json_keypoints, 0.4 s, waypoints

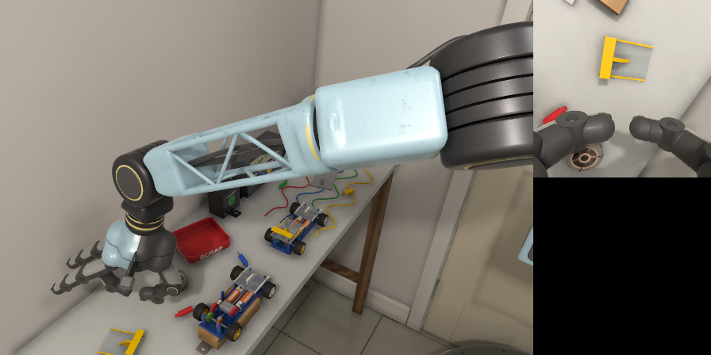R 669 626 86, 17 17 -97, 77 59 24, 13, tips 0 -19 158, 30 125 157, 0 17 160, -30 125 157. Camera 140 865 730, 54 -61 -58, -74 -67 1
{"arm": {"points": [648.6, 605.8, 202.9, 656.3, 616.2, 82.4, 681.4, 635.7, 90.2], "thumb": [0.0, -19.1, 157.6], "index": [30.3, 124.6, 156.9], "middle": [0.0, 17.0, 159.8], "ring": [-30.3, 125.1, 156.6]}}

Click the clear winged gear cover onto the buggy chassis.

{"arm": {"points": [636.5, 624.1, 208.0, 640.4, 641.0, 88.2, 672.5, 644.0, 94.1], "thumb": [0.0, -19.3, 157.6], "index": [30.3, 124.3, 157.2], "middle": [0.0, 17.1, 160.3], "ring": [-30.3, 124.9, 157.2]}}
